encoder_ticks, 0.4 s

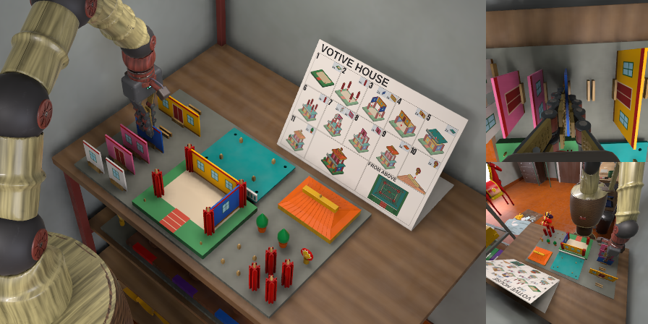R joints -24 33 33 78 0 36 -62, 603 256 79, 0 0 -100, 100 -7 0, 3. Torso joints 254. Base. Camera -306 -777 1461, 52 41 -75, 62 -78 0
1775,2423,2419,2935,2049,2461,1340,3,254,0,0,2048

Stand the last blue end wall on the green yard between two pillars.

1775,2406,2415,2944,2049,2473,1340,0,254,0,0,2048
